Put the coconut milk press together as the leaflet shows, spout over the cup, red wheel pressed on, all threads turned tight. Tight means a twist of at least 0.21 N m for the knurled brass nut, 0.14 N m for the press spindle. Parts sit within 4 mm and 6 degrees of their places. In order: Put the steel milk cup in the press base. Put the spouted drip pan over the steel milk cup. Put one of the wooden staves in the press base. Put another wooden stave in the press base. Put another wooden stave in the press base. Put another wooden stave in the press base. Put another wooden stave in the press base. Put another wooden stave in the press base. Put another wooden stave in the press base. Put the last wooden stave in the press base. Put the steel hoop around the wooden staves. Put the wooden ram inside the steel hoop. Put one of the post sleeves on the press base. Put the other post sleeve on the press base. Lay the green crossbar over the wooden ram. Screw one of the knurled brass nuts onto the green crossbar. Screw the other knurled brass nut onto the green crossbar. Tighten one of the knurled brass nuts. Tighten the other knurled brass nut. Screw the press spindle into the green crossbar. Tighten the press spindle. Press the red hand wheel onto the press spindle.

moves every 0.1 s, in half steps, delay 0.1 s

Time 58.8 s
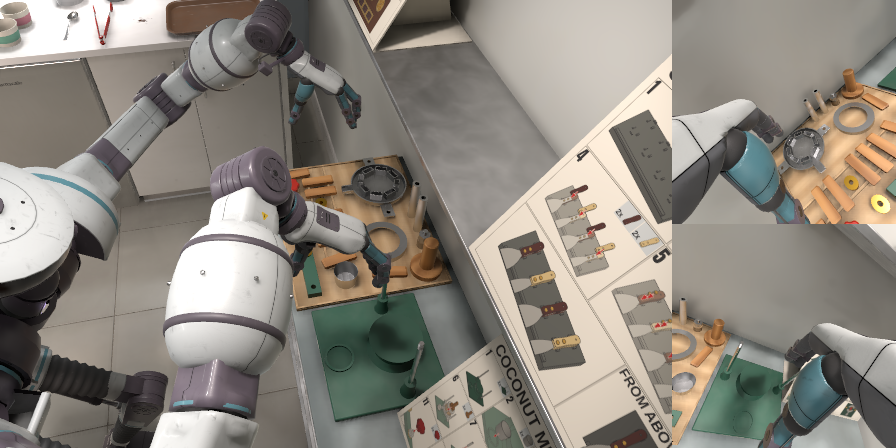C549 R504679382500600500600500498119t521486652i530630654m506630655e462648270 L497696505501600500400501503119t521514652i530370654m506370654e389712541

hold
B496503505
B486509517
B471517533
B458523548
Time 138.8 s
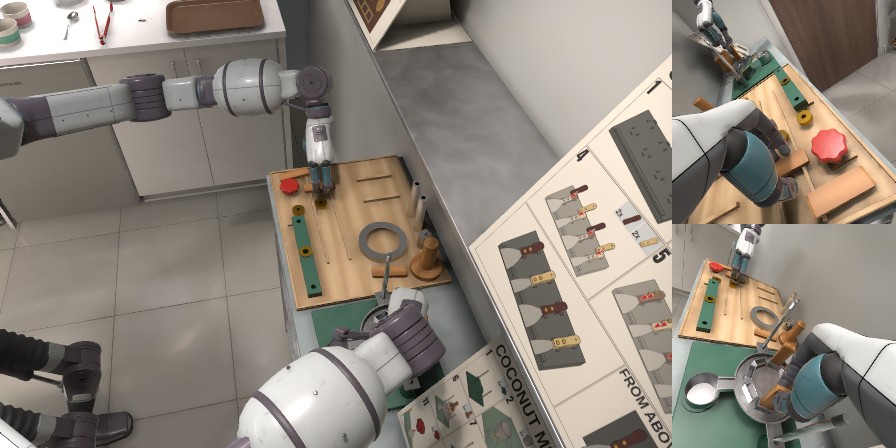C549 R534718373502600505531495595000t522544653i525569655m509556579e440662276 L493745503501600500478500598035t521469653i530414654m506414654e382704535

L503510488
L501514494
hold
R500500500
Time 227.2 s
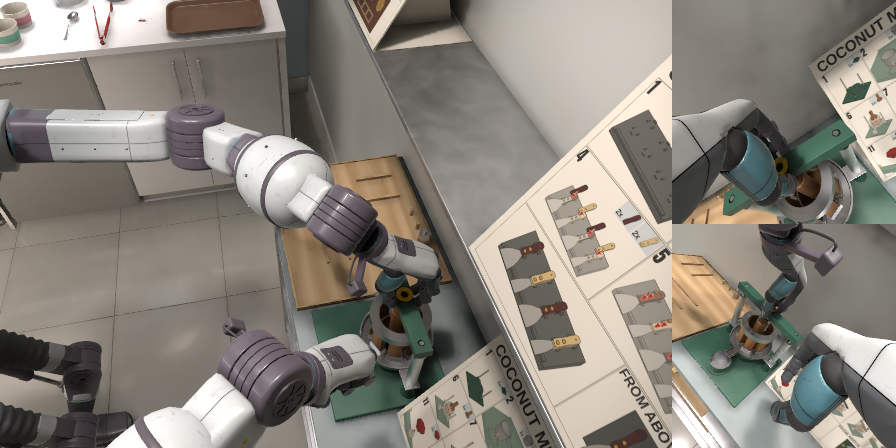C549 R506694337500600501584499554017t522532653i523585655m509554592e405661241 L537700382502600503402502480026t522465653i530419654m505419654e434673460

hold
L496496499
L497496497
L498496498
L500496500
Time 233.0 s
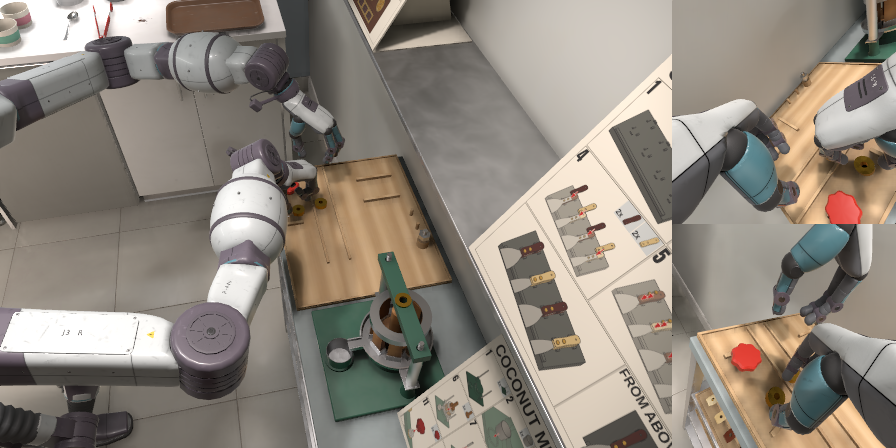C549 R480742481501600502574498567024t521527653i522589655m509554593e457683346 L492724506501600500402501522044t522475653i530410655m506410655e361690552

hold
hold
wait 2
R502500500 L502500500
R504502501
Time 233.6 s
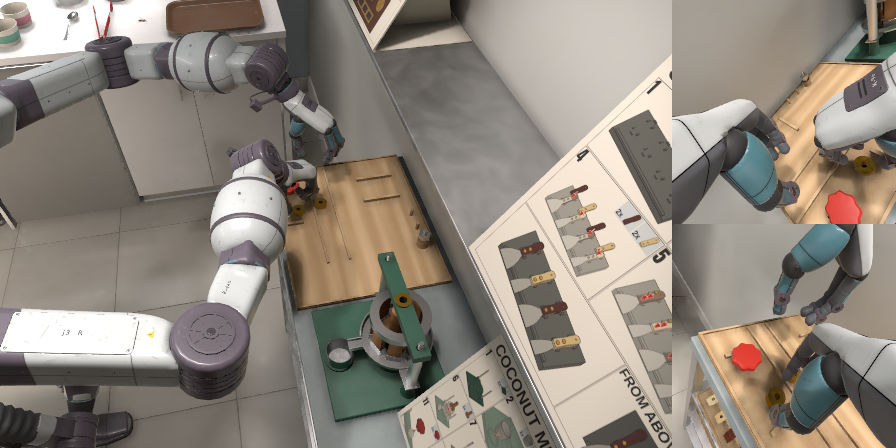C549 R480742481501600502573498568024t521527653i522589655m509554593e457683346 L492724506501600499402501522044t522475653i530410655m506410655e361690552

hold
hold
hold
R498518498
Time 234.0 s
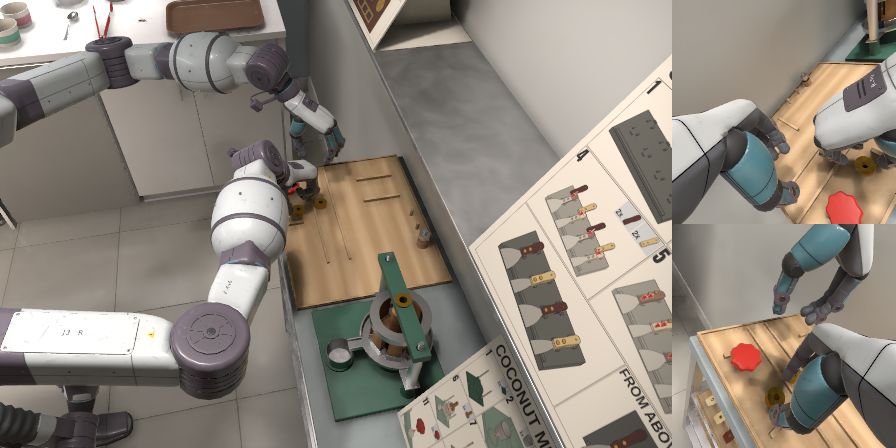C549 R481742481501600502573498568024t521527653i522589655m509554593e457683346 L492724506501600499402501522044t522475653i530410655m506410655e361690552

R498534498500502498500
R498532500 L500502500
hold
R500500500
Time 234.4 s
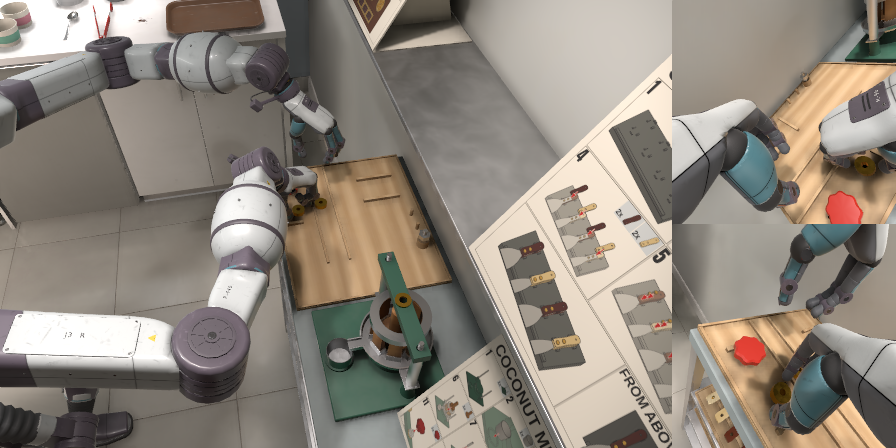C549 R481747481502600502574497567024t521527653i522589655m509554593e456686346 L492724506501600499402501522044t522475653i530410655m506410655e361690552

hold
hold
Lt500504501i499494501m500505497
Lt499515502i496481502m500521484
Lt500527501i494471500m501532463
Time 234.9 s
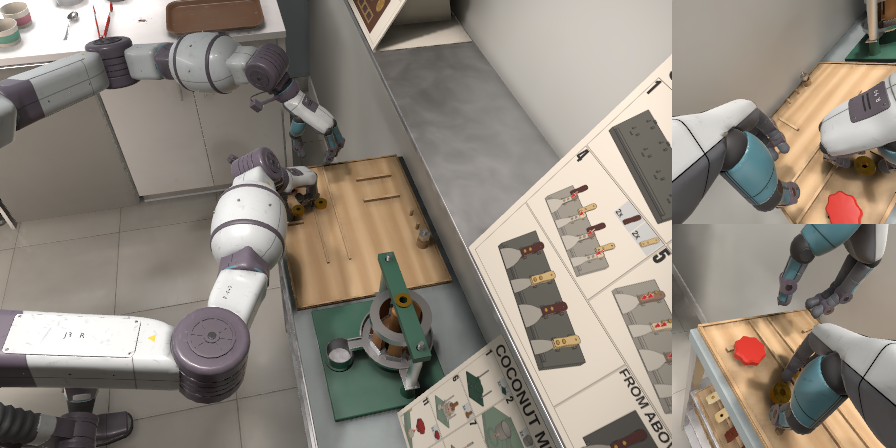C549 R481747481502600502574497567024t521527653i522589655m509554593e456686346 L492724506501600499402501522047t522477654i530406656m506414652e361690552

Lt500531498i493473498m502528453
Lt500524497i495480496m502514462
hold
Lm501501492
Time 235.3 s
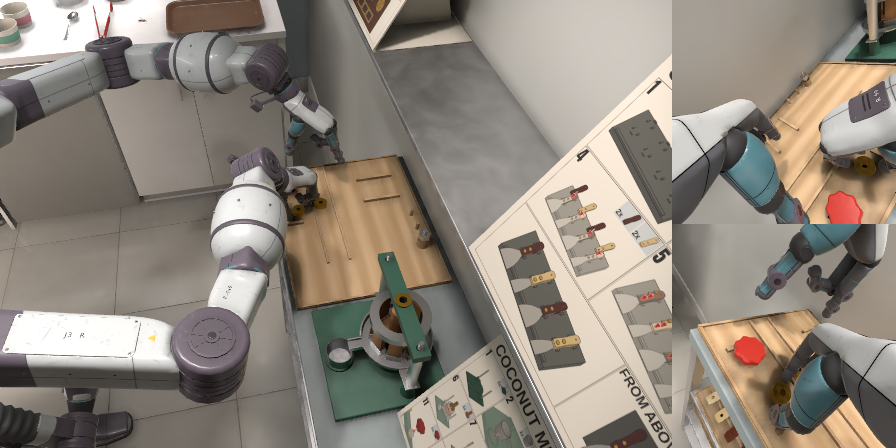C549 R481747481502600502574497567024t521527653i522589655m509554593e456686346 L492724506501600499402501522082t521512652i522373654m508446600e361690552

Lm500499495
Lm500499496
hold
hold
R500502500500498502500t500502500i500497500 Lt500494502i499502501
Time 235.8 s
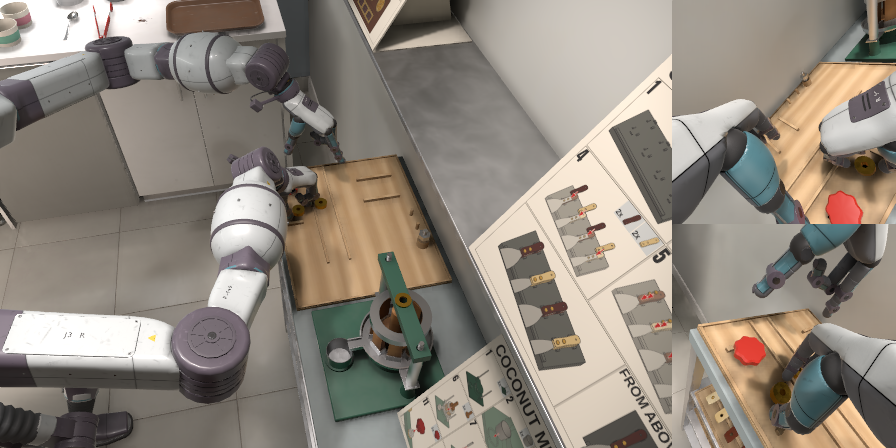C549 R481747481502600502574497567024t521527653i522589655m509554593e456686346 L492724506501600499402501522084t521514652i522373654m509446593e361690552

R500504502t500505500i501494500 Lt500490501i499506501
Lt500488501i500509501
Rt500504500i501494500 Lt500489500i500510500
R500500500t500504500i500495500 L501504494500506500500t500490500i500510500
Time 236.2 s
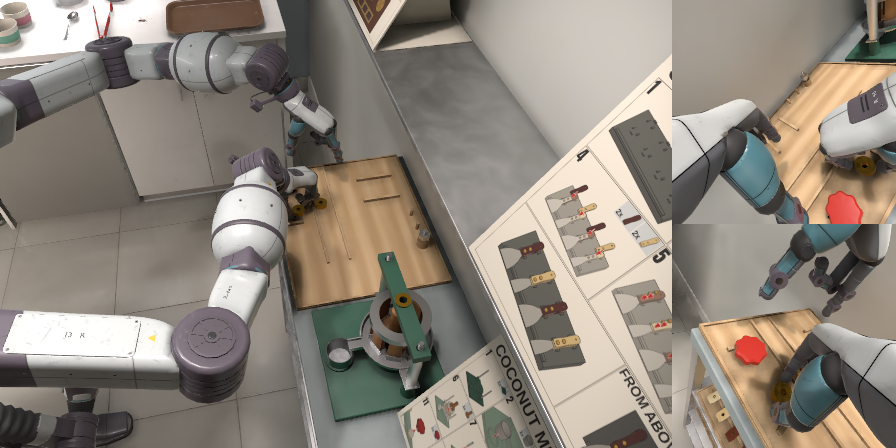C549 R481747481501600502573498568018t521531653i523584655m509554593e456686346 L492724506501600499402501522070t521504653i521380655m509446593e361690552

Ri500495500 L502506490500512500500t500489500i500510500
Rt500501499i500497499 L503510486500516500500t500489500i500510500
Rt500505499i501493498m500500498 L503508486500518500500t500489500i500510500
Rt501510498i502490497m500499496 L503510486500522500500t500490500i500510500
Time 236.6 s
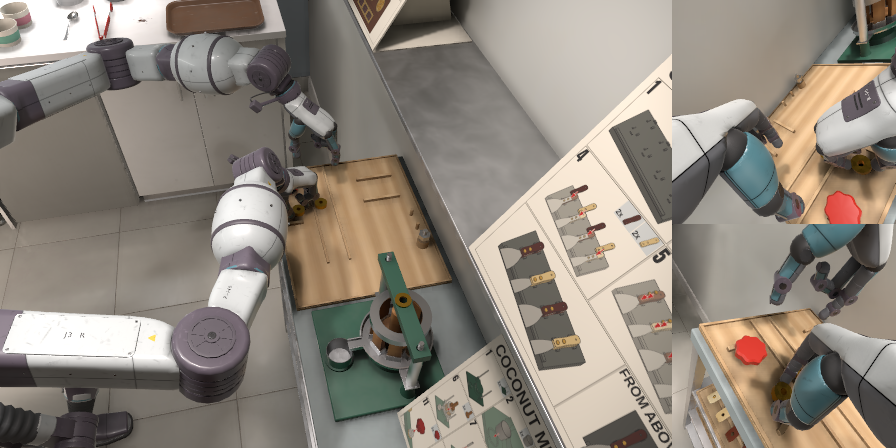C549 R481747481501600502573498568015t521532653i523581655m509554593e456686346 L493725504501600500404501529050t521490653i521393655m509446593e362691551

R500498500t501512497i502490497 L503512484500526500500t500491500i500510500
R500484498t501512497i502489497m500500496 L504514482500530500500t500491500i501511500
R502466490m500500496 L504514480500532500500t500492500i500505500
R509452469m500500496e505468466 L504512482498532500500t500498500i500505500
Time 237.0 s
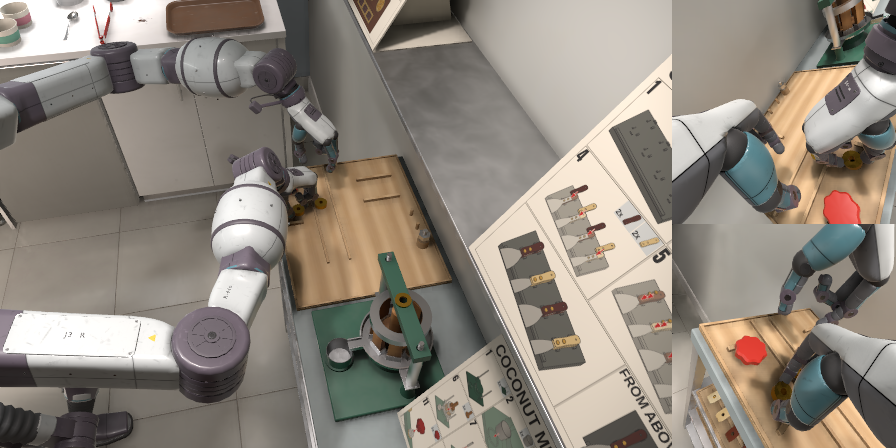C549 R481747481501600501573498568013t522534653i524580654m509553588e456686346 L493728501501600500411501545032t521478653i522406655m509446593e365692549

R516446444m500500496e505464440 L502514480498532500500t500498500
R524434417502498500500e504460417 L502514480500532500500i500505499m500500499
R530426400m500500496e499458402 L502516480500534500500t500499500i500501500m500499500e526506485
R534420391500498500500e494454398 L504512480500534500500t500499500
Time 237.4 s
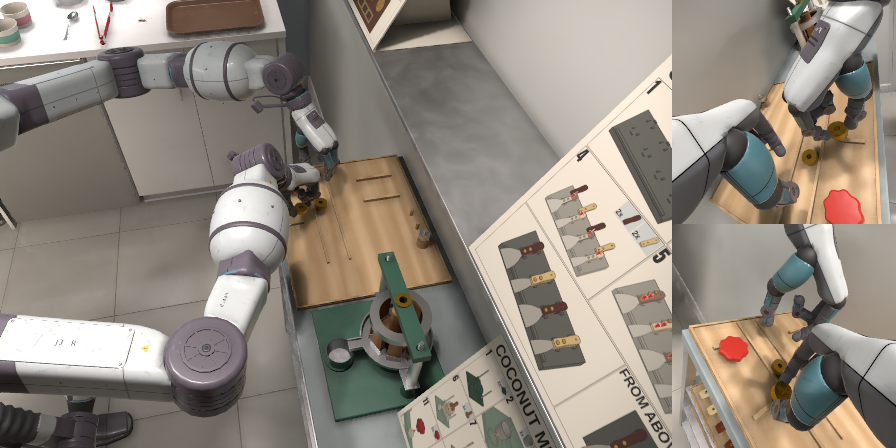C549 R483736471502600502573497568013t522534653i524580654m509554583e457679335 L494731497501600499423502564025t521474653i522411655m509446593e369695547

R537420389e488452397 L504512480500534500500
R539424388500498502500t501511498m500501498 L502514482500534500500
R544428387500496502500 L504514482500534500500
R546432385e474466406 L506514483500532500500m500501500
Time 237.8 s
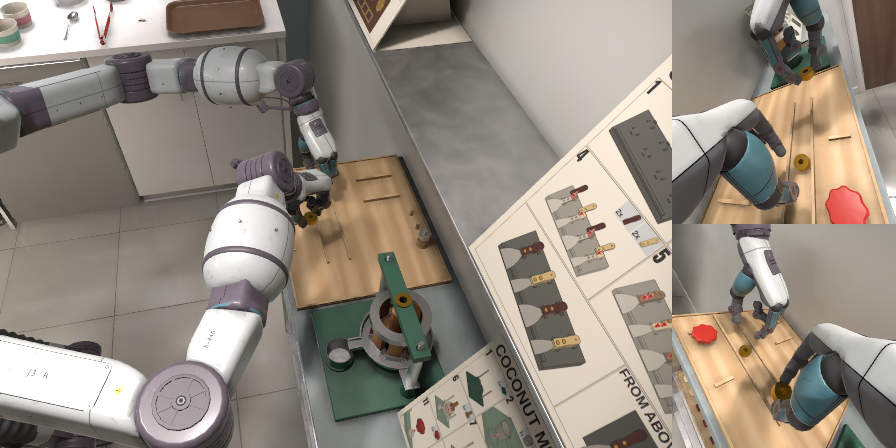C549 R491720449502600503572497569013t522534653i524580654m509554580e455671314 L495733493501600499441502581025t521474653i522411655m509445593e374696543

R550436384498498502500m500501499e472466414 L504514480500530502500
R554442385500498502500e468472415 L504514482500528502500
R558448384500496502500e466480421 L503514484500526500500
R563452383e467484429 L503514486500524500500
